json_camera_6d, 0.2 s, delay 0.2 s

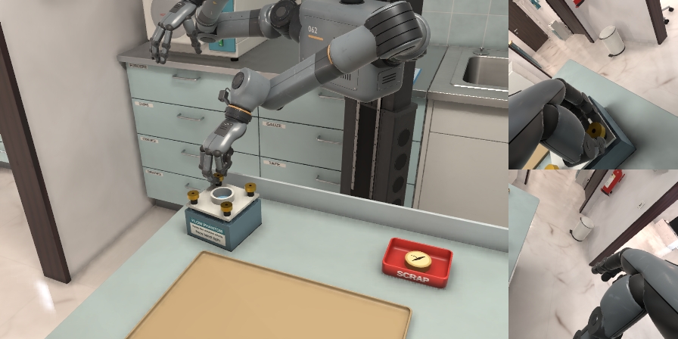R -202 -313 1363, 3 88 48, -78 32 -53, 96, tips 17 -13 122, 29 106 123, 6 107 125, -18 107 121. L -86 10 1211, 4 87 49, 67 -39 63, 17, tips 17 -32 123, 25 -67 125, 6 -65 123, -13 -41 63. Base. Camera 1570, -3 -87 -49
{"right": {"position": [-0.202, -0.313, 1.363], "rotation": [0.620, 0.364, -0.695, -0.784, 0.319, -0.533], "gripper": 0.096, "thumb": [0.017, -0.013, 0.122], "index": [0.029, 0.106, 0.123], "middle": [0.006, 0.107, 0.125], "ring": [-0.018, 0.107, 0.121]}, "left": {"position": [-0.086, 0.010, 1.211], "rotation": [-0.737, -0.302, 0.604, 0.674, -0.385, 0.630], "gripper": 0.017, "thumb": [0.017, -0.032, 0.123], "index": [0.025, -0.067, 0.125], "middle": [0.006, -0.065, 0.123], "ring": [-0.013, -0.041, 0.063]}, "base": [0.000, 0.000, 0.000]}

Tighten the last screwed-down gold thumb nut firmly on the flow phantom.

{"right": {"position": [-0.202, -0.313, 1.363], "rotation": [0.620, 0.364, -0.695, -0.784, 0.319, -0.532], "gripper": 0.096, "thumb": [0.017, -0.013, 0.122], "index": [0.029, 0.106, 0.124], "middle": [0.006, 0.107, 0.125], "ring": [-0.018, 0.107, 0.121]}, "left": {"position": [-0.085, 0.011, 1.209], "rotation": [-0.226, -0.471, 0.853, 0.973, -0.148, 0.176], "gripper": 0.003, "thumb": [0.019, -0.053, 0.115], "index": [0.024, -0.053, 0.120], "middle": [0.006, -0.055, 0.119], "ring": [-0.013, -0.041, 0.059]}, "base": [0.000, 0.000, -0.001]}
